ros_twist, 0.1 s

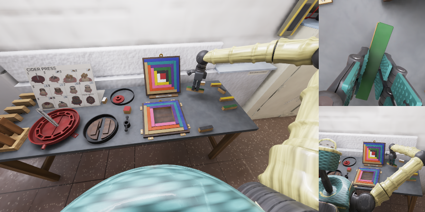R 785 -379 806, -1 -2 -100, 90 -44 0, 21. Base. Camera 131 -11 1347, 67 -9 -73, -13 -99 0

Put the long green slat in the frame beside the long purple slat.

twist: {linear: {x: -0.163, y: 0.026, z: 0.000}, angular: {x: 0.00, y: 0.03, z: -0.69}}
gripper: {position: 0.013}
cmd_vel: {linear: {x: 0.000, y: 0.000}, angular: {z: 0.00}}
